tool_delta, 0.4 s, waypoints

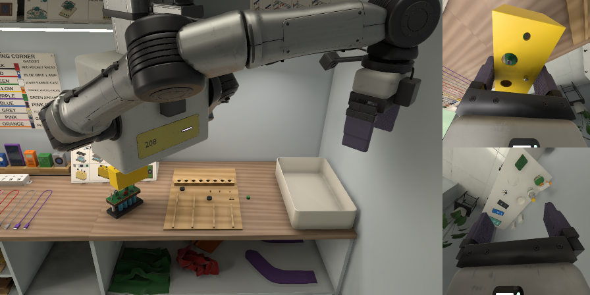R 245 220 482, 0 100 0, 69 0 72, 94. L -390 731 1206, 0 100 0, 71 0 -70, 70. Base. Camera 944, 1 47 88, 100 -2 0

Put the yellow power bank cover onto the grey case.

R500500500 L463499507500500485490 B500500500
